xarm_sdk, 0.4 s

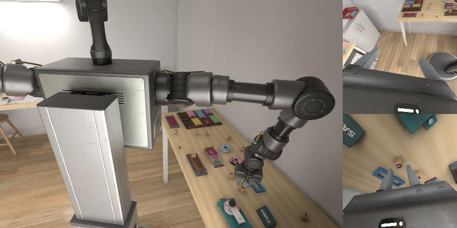R 141 -564 856, 25 -4 -97, 14 99 0, 36. L 308 497 1218, 60 -52 -61, -80 -47 -39, 110. Base. Camera -548 -306 1561, 88 12 -46, 13 -99 1
right.set_servo_cartesian([140.6, -563.7, 856.2, -179.7, 14.5, 172.0])
right.set_gripper_position(277)
left.set_servo_cartesian([308.2, 497.5, 1218.3, -147.4, -44.1, -83.6])
left.set_gripper_position(850)
base.move(0.0, 0.0, 0.0)

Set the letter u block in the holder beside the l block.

right.set_servo_cartesian([140.2, -565.3, 829.3, -179.7, 14.5, 172.0])
left.set_servo_cartesian([308.8, 497.0, 1218.3, -147.4, -44.1, -83.6])
